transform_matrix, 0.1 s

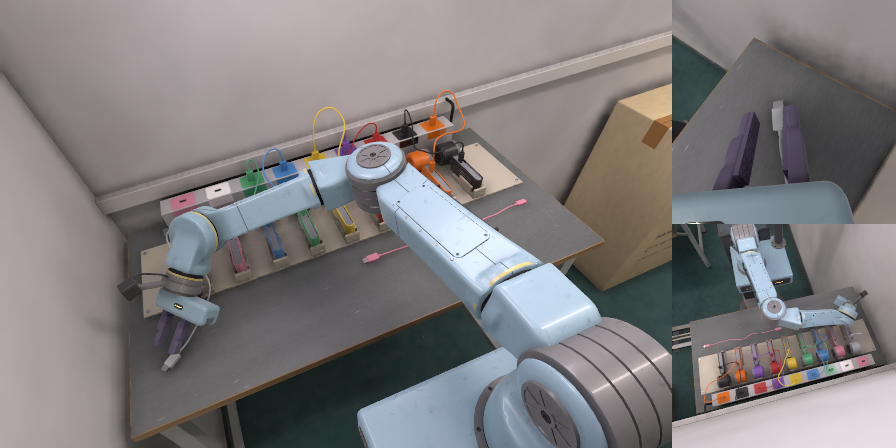R 416 476 48, -57 60 -57, 72 69 0, 24. Base. Camera 18 260 640, 65 -19 -73, -36 -93 -8
matrix: -0.389 0.725 -0.568 0.416 0.414 0.689 0.596 0.476 0.823 -0.003 -0.568 0.048; gripper: 0.024
base: 0.000 0.000 0.000

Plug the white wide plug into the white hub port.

matrix: -0.377 0.750 -0.544 0.416 0.428 0.662 0.616 0.478 0.822 0.000 -0.570 0.032
